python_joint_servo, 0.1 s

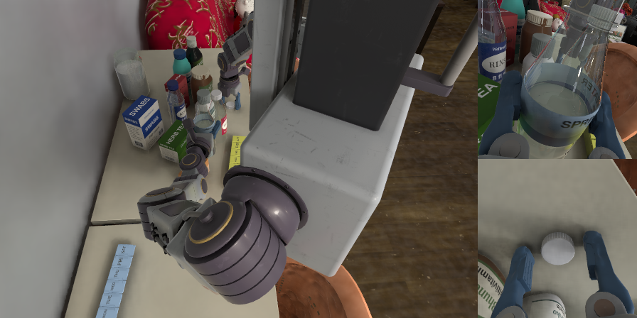R joints 85 29 2 47 0 -38 -121, 433 -438 767, 0 0 -100, -100 -4 0, 50. L joints 50 -10 61 49 -36 -2 73, 389 -211 866, 41 -91 -7, -91 -41 0, 67. Torso joints 599. Base. Camera -40 362 1536, 31 -57 -76, -88 -48 0
right.servo_j([1.481, 0.499, 0.042, 0.828, 0.003, -0.664, -2.109])
right.gripper.move(0.050)
left.servo_j([0.879, -0.168, 1.058, 0.851, -0.636, -0.036, 1.280])
left.gripper.move(0.067)
torso.move(0.599)
base.move(0.000, 0.000, 0.000)

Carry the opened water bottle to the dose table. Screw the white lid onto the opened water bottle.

right.gripper.move(0.014)
left.servo_j([0.880, -0.167, 1.057, 0.853, -0.636, -0.036, 1.280])
left.gripper.move(0.028)
